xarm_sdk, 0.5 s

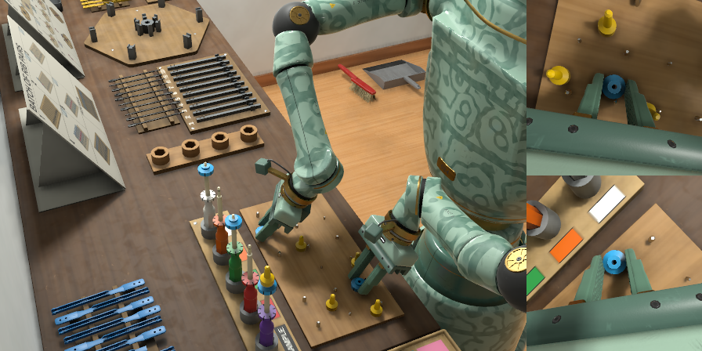R 528 -75 785, 42 -26 -87, -52 -85 0, 28. L 409 120 784, 50 0 -87, 1 -100 0, 29. Base. Camera 864 734 1706, -29 -69 -66, -92 38 0
right.set_servo_cartesian([528.4, -75.4, 784.5, 179.8, -30.0, -31.5])
right.set_gripper_position(219)
left.set_servo_cartesian([409.4, 120.0, 783.9, 179.7, -29.9, 0.5])
left.set_gripper_position(220)
base.move(0.0, 0.0, 0.0)

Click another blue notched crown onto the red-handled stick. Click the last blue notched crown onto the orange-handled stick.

right.set_servo_cartesian([539.7, -69.7, 843.8, 180.0, -30.0, -24.3])
right.set_gripper_position(1)
left.set_servo_cartesian([440.1, 117.6, 839.1, 179.6, -29.9, 0.6])
left.set_gripper_position(0)
base.move(0.0, 0.2, 0.0)
